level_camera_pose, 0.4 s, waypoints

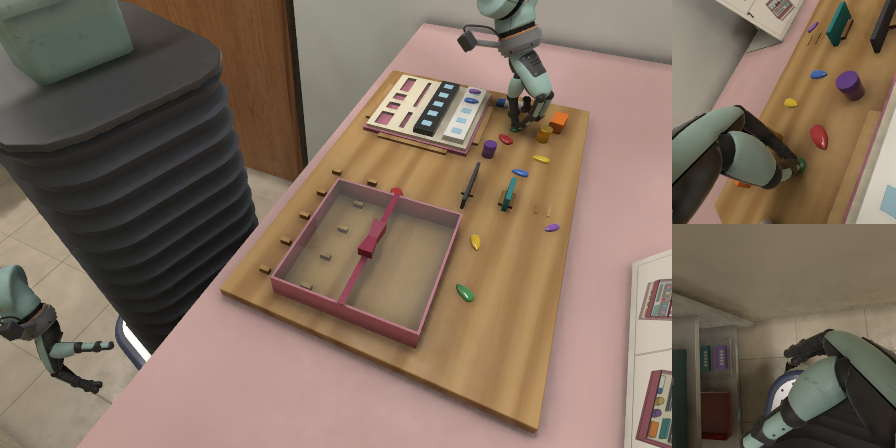R -427 704 312, 88 47 -3, -44 80 -41, 81, tips 13 -10 103, 18 89 104, 3 90 105. L 300 425 613, -3 100 4, -61 -4 79, 0, tips 13 -36 103, 14 -44 104, 6 -37 59. Base. Camera 1255, -2 74 67, 100 2 0
R393676328588547497456580459081t500500500i500500500m500500500 L575606403497600504439496579000t500500500i500500500m500500500 B500500500

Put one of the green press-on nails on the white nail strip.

L575607405496600503425495566000t500498500i500503500m500500497
